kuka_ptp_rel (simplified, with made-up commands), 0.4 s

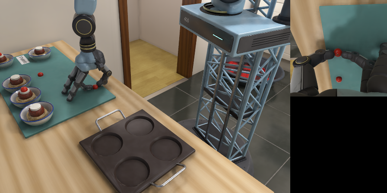R joints 11 45 0 122 1 13 -24, 579 -100 -1, 0 1 -100, 98 21 0, 17, tips 0 -23 157, 30 119 162, 0 17 159, -30 119 161. Torso joints 590. Base. Camera 694 754 552, -31 -75 -59, -92 39 -1

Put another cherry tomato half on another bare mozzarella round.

PTP_REL {A1 -0.86, A2 -6.70, A3 -0.10, A4 0.17, A5 0.04, A6 6.53, A7 0.78}
GRIP(1.8)
SET_index({index_x 0.0, index_y -8.9, index_z 5.9})
SET_ring({ring_x 0.0, ring_y -8.7, ring_z 5.7})
